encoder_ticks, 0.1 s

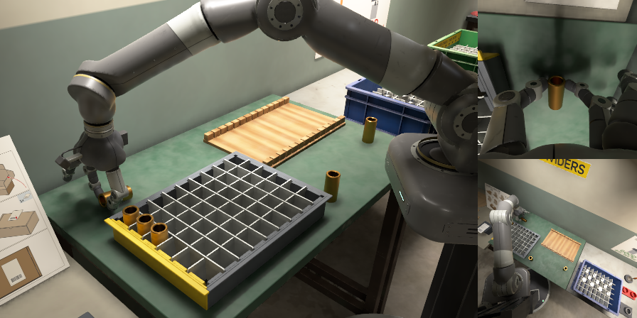R joints 2 58 3 62 -25 65 25, 791 -20 887, 8 -6 -99, 77 -63 10, 29, tips 0 -29 175, 30 113 165, 0 23 178, -30 111 168. Torso joints 768. Base. Camera 433 822 1501, 5 -86 -51, -100 -7 2
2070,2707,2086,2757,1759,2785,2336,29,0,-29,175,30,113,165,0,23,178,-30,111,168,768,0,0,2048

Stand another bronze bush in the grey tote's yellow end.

2074,2690,2085,2769,1759,2791,2330,14,0,-20,173,30,107,169,0,10,173,-30,104,172,768,0,0,2048
